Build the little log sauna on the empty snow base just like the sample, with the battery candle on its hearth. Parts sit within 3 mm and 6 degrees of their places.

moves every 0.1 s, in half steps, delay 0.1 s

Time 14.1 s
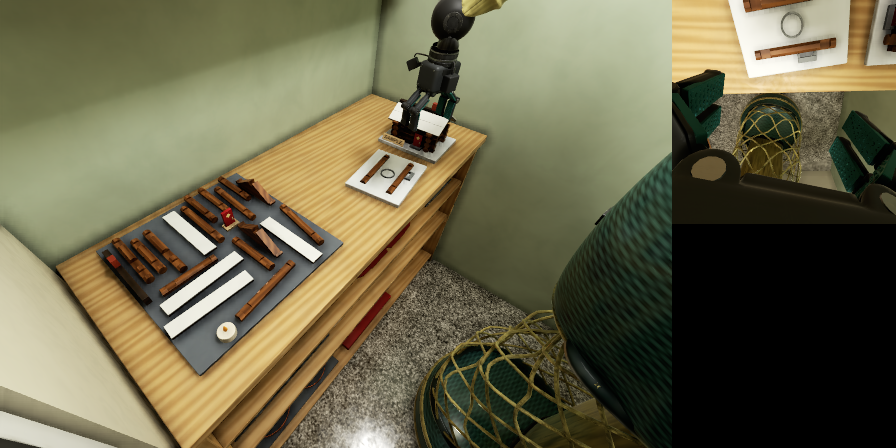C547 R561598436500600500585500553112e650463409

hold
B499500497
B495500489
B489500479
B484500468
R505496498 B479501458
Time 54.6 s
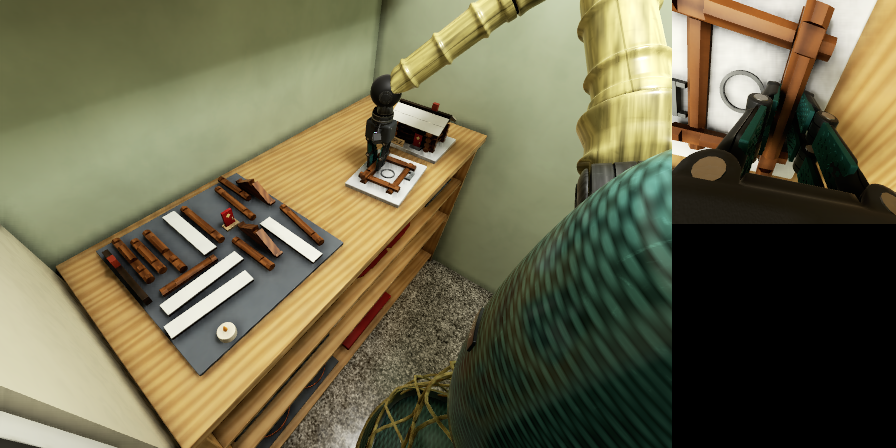C547 R537648461500600499416501554019e624509440

R501500498
hold
hold
R500500500500500500515
R500500500500500500506
hold
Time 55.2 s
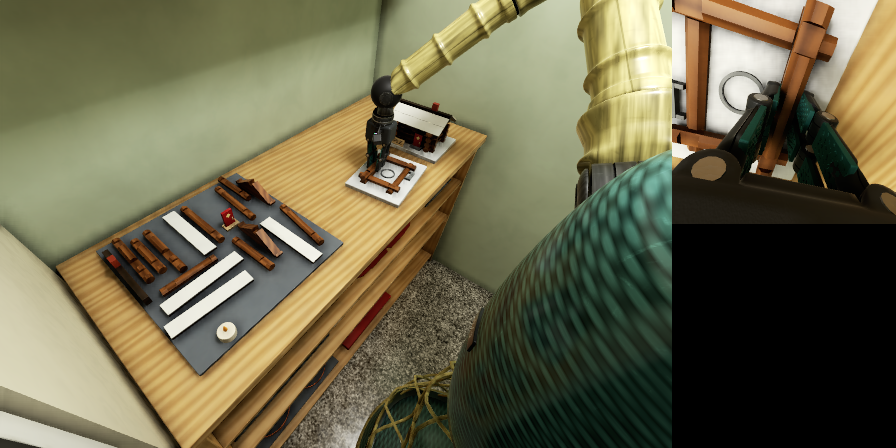C547 R537648461500600500416500554024e624510440

hold
R499496497
R499482497
R497468496501498498500e514488491
R485460481500490500500
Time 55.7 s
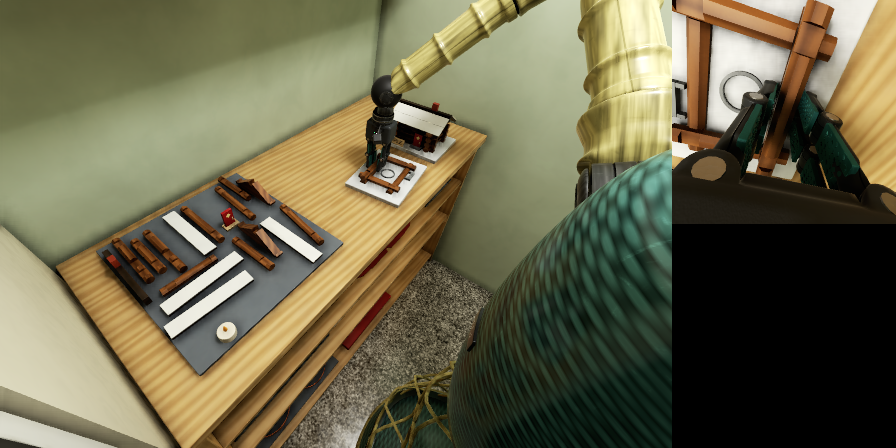C547 R537647461500600500416500554025e624509439

R471464465500482500500
R454474449500472500500
R443488437500464500504e457492500
R441496431500462500500e451496504
R441500431500462500500e446498504
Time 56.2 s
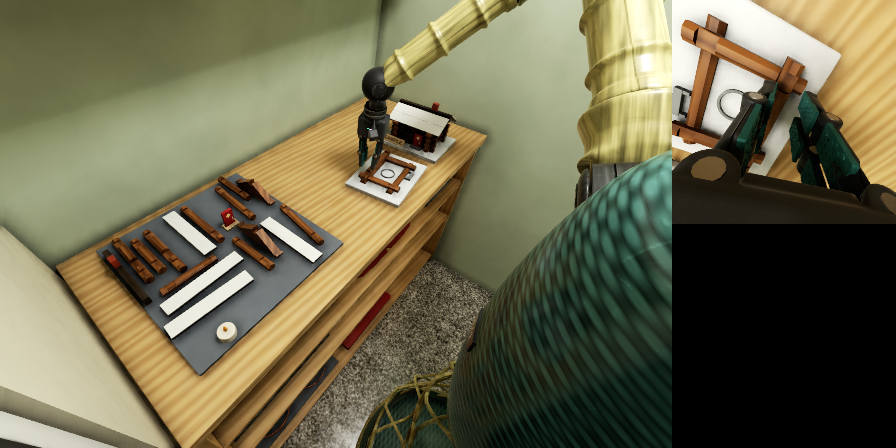C547 R528639450500600500407500536029e620505438

R441500431500462500500e440498503
R439502430499462502500
R439500430499462502500
R441502431497462501503
R441502431497462501503e437502496
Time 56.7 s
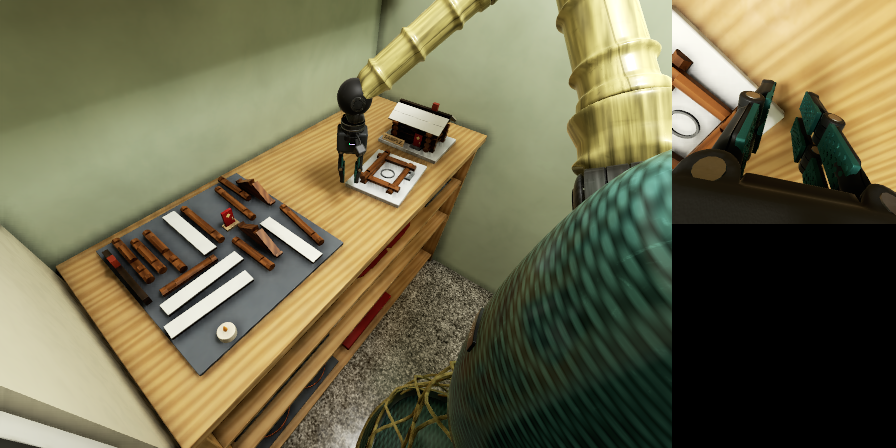C547 R512640432500600501400500501029e603503437

R440502433499462502500e437504496
R440500433499462502497e434502493
R441500431499462502500e431502489
R441502431500462500500e432504487
R442504434500464500500e430508486
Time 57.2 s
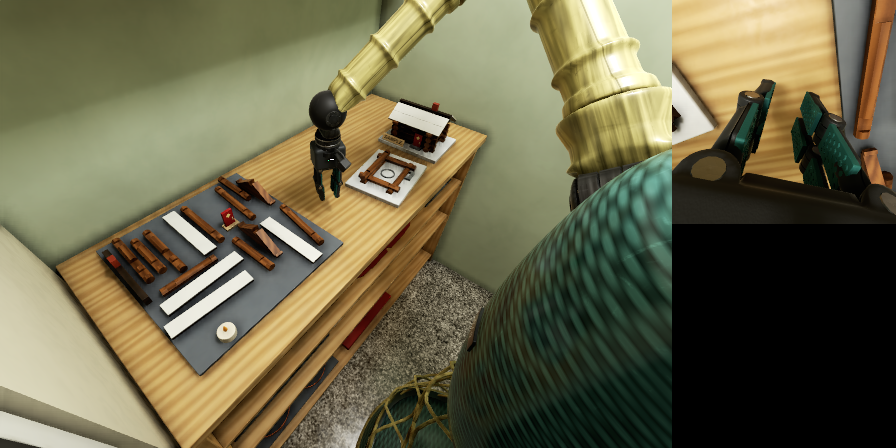C547 R494640412500600500407500462029e579503434

R446506438499466502500
R450506445499468502500
R460510455497474501500
R471514465497482501500
R482516479499488502500
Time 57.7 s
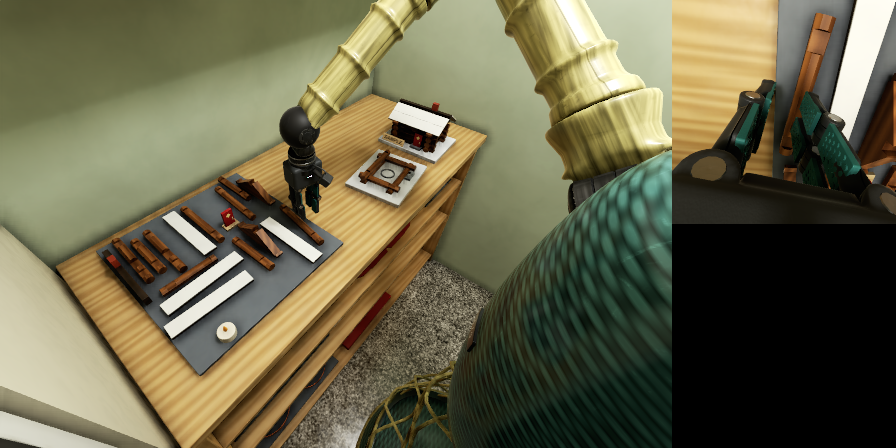C547 R482642398501600500421500439029e566505431

R489518490
R496512495
R501504498500500500500
hold
hold
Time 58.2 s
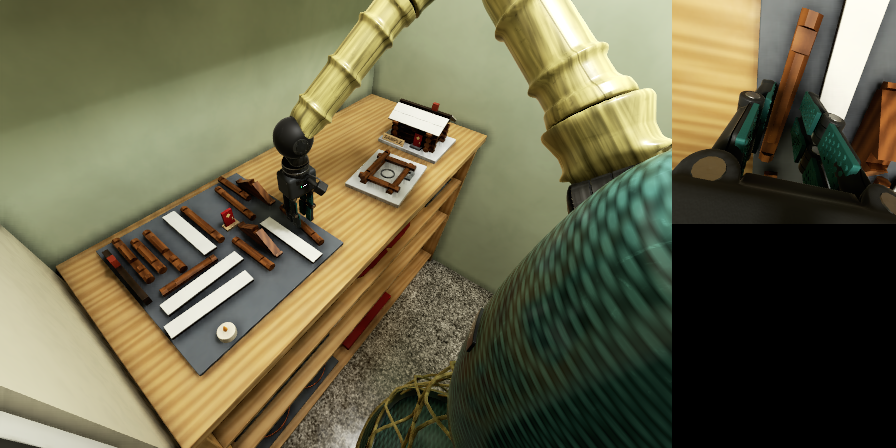C547 R479646395500600499425500434029e561506430

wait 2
R500500500
hold
R500500500
hold
R500500500
hold
R500504500
R498512499
R499520497e489512503
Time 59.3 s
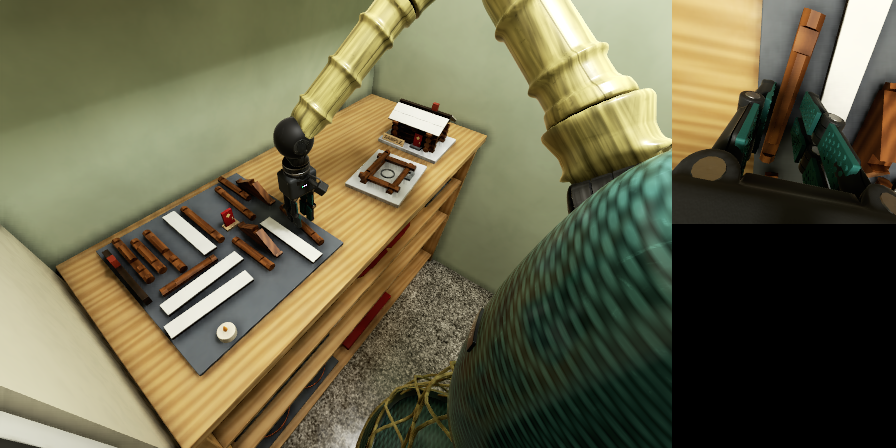C547 R479646395500600499425500434029e561507430

R501526498e487514502
R500524500e487510500
R500518500502500501500e490508502
R500510500e495506502
R501504498e498500499
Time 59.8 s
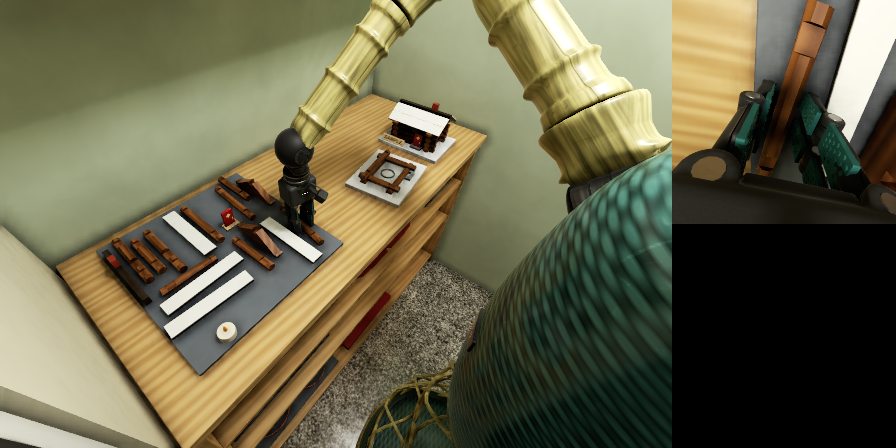C547 R479652395500600500424500434029e557510431

hold
hold
R500500500500500500492
hold
hold
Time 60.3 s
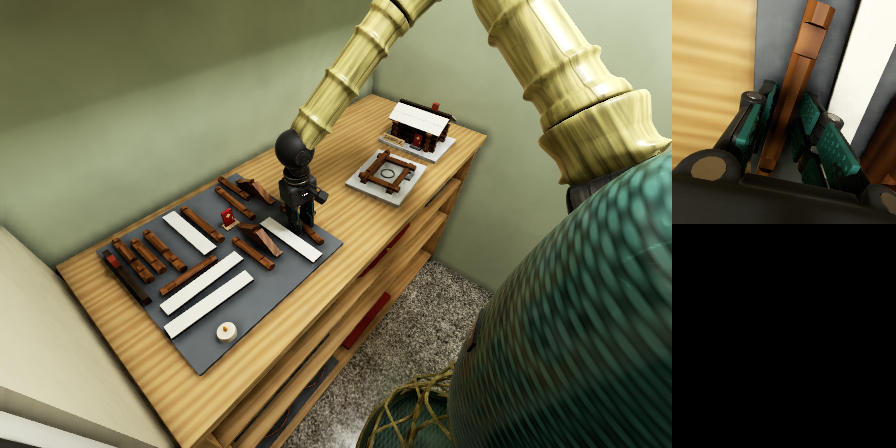C547 R479653395500600500425500434022e557510431

hold
R498500499500500500490
hold
hold
R501500498
R501492498
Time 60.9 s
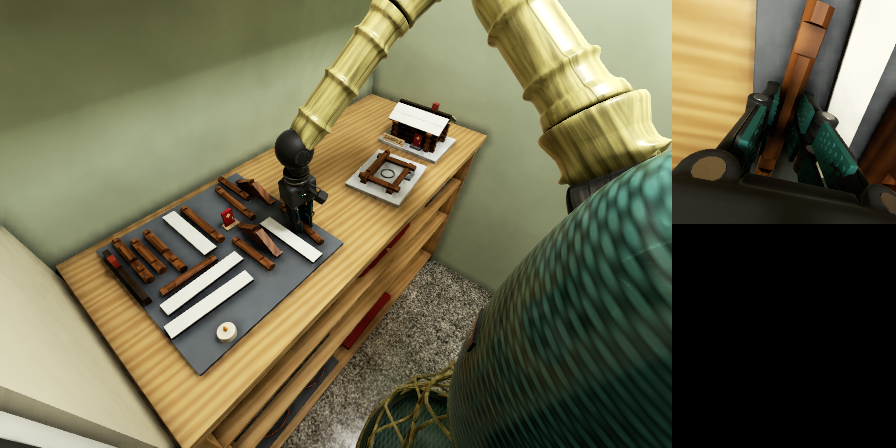C547 R479653395500600500424500434019e557510431

R500476500
R509462505500504500500
R522454514500510500500
R540458527500520500500e565480513
R560470540500528500500e578482518
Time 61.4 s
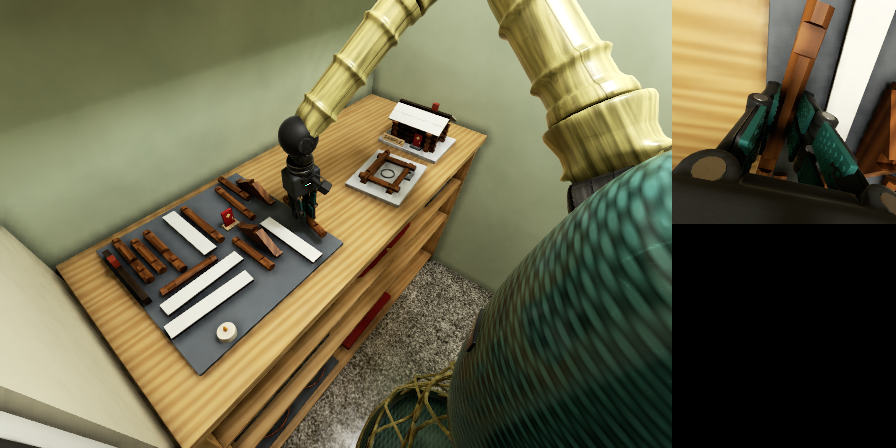C547 R484643398500600500419500441019e567505432

R572482548500534500500e584484516
R574488552501536498500
R575492550499536497500
R574494549499534497500
R574494552501536498500e583496509
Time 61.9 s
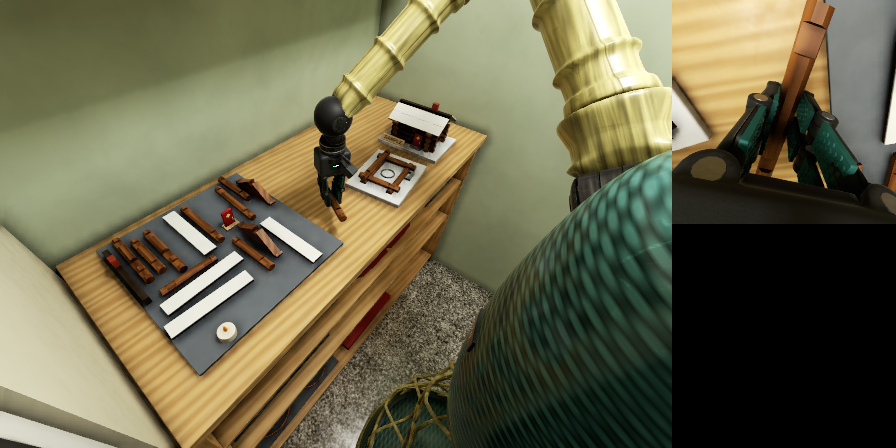C547 R503640412499600499405499469019e590501435

R574494552501536498500e587498507
R575494550501536498500e584498503
R575494550501536498500e583498500
R573492551501536498500e583498496
R573494551501536498500e581498492
